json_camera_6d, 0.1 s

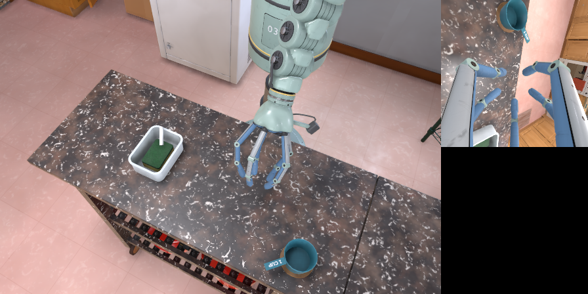R 91 76 850, -22 90 37, -91 -5 -42, 57, tips 0 -35 191, 33 -11 191, 21 28 191, -20 28 191, -33 -11 191. Camera 948, -1 -53 -85
{"arm": {"position": [0.091, 0.076, 0.850], "rotation": [0.357, 0.430, -0.829, -0.908, -0.048, -0.416], "gripper": 0.057, "thumb": [0.000, -0.035, 0.191], "index": [0.033, -0.011, 0.191], "middle": [0.021, 0.028, 0.191], "ring": [-0.020, 0.028, 0.191], "little": [-0.033, -0.011, 0.191]}}

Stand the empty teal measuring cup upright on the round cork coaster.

{"arm": {"position": [0.049, 0.041, 0.851], "rotation": [0.325, 0.451, -0.831, -0.914, -0.078, -0.399], "gripper": 0.057, "thumb": [0.000, -0.036, 0.192], "index": [0.033, -0.011, 0.191], "middle": [0.021, 0.028, 0.191], "ring": [-0.020, 0.028, 0.191], "little": [-0.033, -0.011, 0.191]}}
